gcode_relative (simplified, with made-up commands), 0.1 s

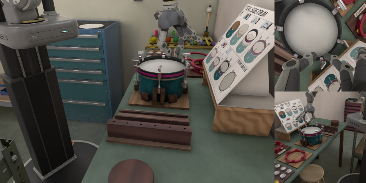R 507 388 214, 5 15 -99, 31 94 16, 20, tips 0 -22 176, 30 117 164, 0 21 178, -30 121 160. Base. Camera 954 -342 468, -59 65 -47, 75 66 -2

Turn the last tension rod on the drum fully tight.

G91 G1 X-22.6 Y-0.3 Z0.1 A0.1 B0.0 C10.4 S20.0
M100 (index) 0.0 2.6 -2.3
M100 (ring) 0.0 0.2 -1.3
